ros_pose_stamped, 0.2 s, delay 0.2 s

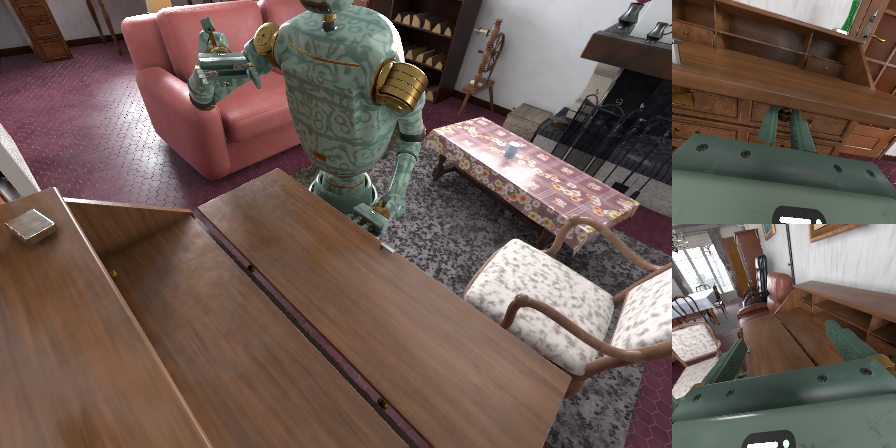R 464 -46 1105, 43 89 -10, 90 -43 5, 110. L 375 272 740, 99 -13 3, -13 -99 0, 17. Camera 922 607 1406, -58 -41 -70, -62 78 6
right_pose: {position: {x: 0.4643, y: -0.0458, z: 1.1051}, orientation: {x: -0.620, y: -0.409, z: -0.575, w: 0.342}}
right_gripper: {position: 0.1100}
left_pose: {position: {x: 0.3751, y: 0.2723, z: 0.7399}, orientation: {x: 0.695, y: -0.048, z: 0.716, w: 0.046}}
left_gripper: {position: 0.0174}

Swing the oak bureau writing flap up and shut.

right_pose: {position: {x: 0.4636, y: -0.0465, z: 1.1052}, orientation: {x: -0.620, y: -0.409, z: -0.576, w: 0.341}}
left_pose: {position: {x: 0.3829, y: 0.2715, z: 0.8324}, orientation: {x: 0.627, y: -0.042, z: 0.776, w: 0.047}}
left_gripper: {position: 0.0002}
